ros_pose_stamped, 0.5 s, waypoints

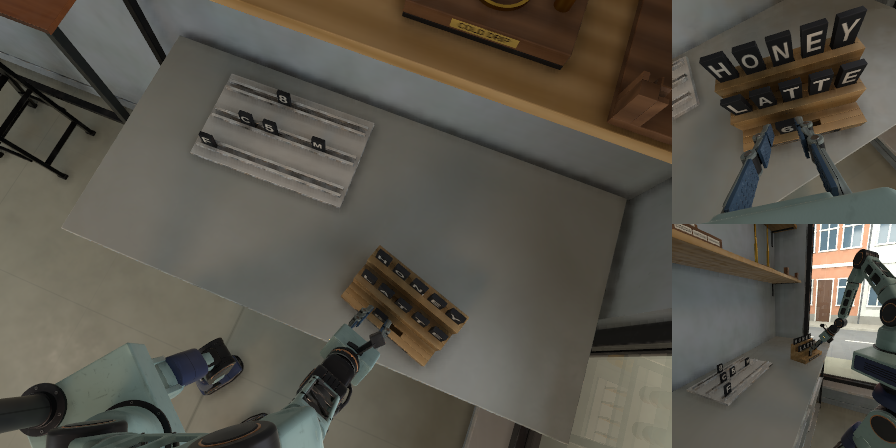R 540 -37 97, 61 21 -76, 32 -95 -1, 39. Base. Camera 408 -64 1147, 16 24 -96, 86 -51 1
pose: {position: {x: 0.5397, y: -0.0366, z: 0.0972}, orientation: {x: -0.927, y: -0.152, z: -0.338, w: 0.059}}
gripper: {position: 0.0388}
base: {forward: 0.0000, left: 0.0000, turn_left: 0.000}

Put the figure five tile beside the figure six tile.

pose: {position: {x: 0.5209, y: 0.0442, z: 0.1323}, orientation: {x: -0.923, y: -0.172, z: -0.337, w: 0.066}}
gripper: {position: 0.0538}
